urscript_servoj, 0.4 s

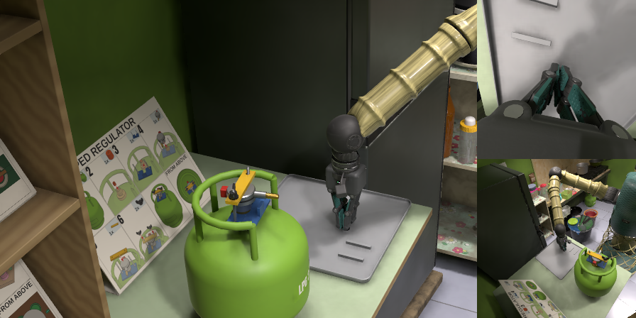R joints 134 48 30 116 109 58 -37, 658 -312 34, 0 0 -100, 100 -10 -1, 4. Torso joints 492. Camera 131 1133 1167, 41 -74 -53, -89 -45 -7
servoj([2.3395, 0.8308, 0.5268, 2.0166, 1.8963, 1.0135, -0.6506])
rq_move(245)
set_torso([0.492])

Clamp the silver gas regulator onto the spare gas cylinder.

servoj([2.3793, 0.8339, 0.5551, 2.0124, 1.9380, 1.0677, -0.7157])
rq_move(255)
